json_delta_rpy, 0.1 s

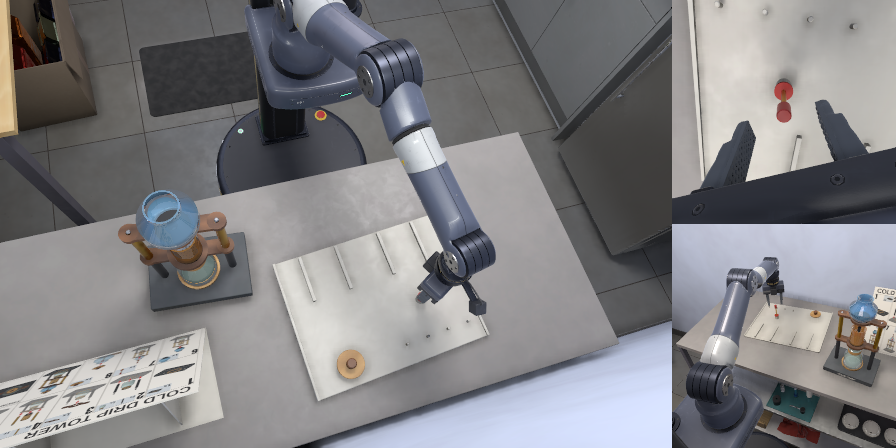R 714 115 120, 1 0 -100, 48 -88 1, 58. Base. Camera 878 -243 1103, -33 19 -92, 28 95 9

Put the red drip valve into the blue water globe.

{"arm": {"position": {"x": 0.0, "y": -0.2, "z": -5.4}, "rotation": {"roll": 0.0, "pitch": 0.1, "yaw": -0.2}, "grip": 0.27}}
